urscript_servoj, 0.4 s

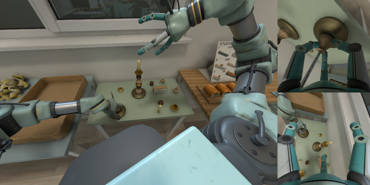R joints 93 75 -45 127 -102 88 -100, 425 -263 1177, 63 52 -57, 66 -75 5, 142, tips 0 -82 147, 71 41 147, -71 41 147. L joints 83 14 -106 110 -151 73 -138, 479 -68 773, 37 -32 -87, -59 64 -49, 35, tips 0 33 147, 16 -11 147, -22 -9 148. Torso joints 284. Base. Head -29 48. Camera 94 -40 1318, 59 -32 -74, -48 -88 0
servoj([1.6204, 1.3133, -0.7772, 2.2104, -1.7762, 1.5412, -1.7460]) # right
rq_move(0) # right
set_thumb([0.000, -0.082, 0.147]) # right
set_index([0.071, 0.041, 0.147]) # right
set_middle([-0.071, 0.041, 0.147]) # right
servoj([1.4443, 0.2469, -1.8509, 1.9157, -2.6415, 1.2763, -2.4131]) # left
rq_move(192) # left
set_thumb([0.000, 0.033, 0.147]) # left
set_index([0.016, -0.011, 0.147]) # left
set_middle([-0.022, -0.009, 0.148]) # left
set_torso([0.284])
set_base([0.000, 0.000, 0.0000])
set_head([-0.5013, 0.8351])

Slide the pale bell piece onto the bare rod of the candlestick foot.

servoj([1.6244, 1.3137, -0.7799, 2.2088, -1.7784, 1.5556, -1.7331]) # right
set_thumb([0.000, -0.080, 0.147]) # right
set_index([0.069, 0.040, 0.147]) # right
set_middle([-0.069, 0.040, 0.147]) # right
servoj([1.4380, 0.2452, -1.8542, 1.9110, -2.6473, 1.2724, -2.4111]) # left
rq_move(219) # left
set_index([0.011, -0.010, 0.145]) # left
set_middle([-0.015, -0.009, 0.146]) # left
set_base([0.000, 0.000, 0.0002])
set_head([-0.4988, 0.8351])
